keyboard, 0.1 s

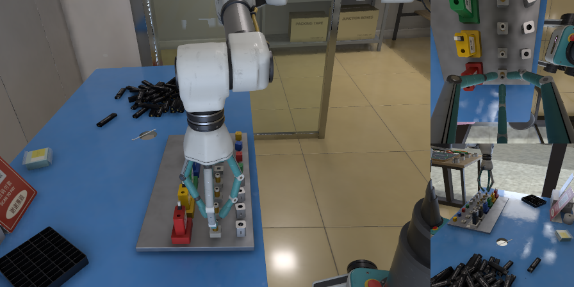R -32 477 490, 0 100 0, 85 0 -53, 21, tips 0 -17 199, 15 9 200, -14 8 200. Base. Camera 538, -3 54 84, 100 6 0

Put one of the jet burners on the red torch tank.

> f6
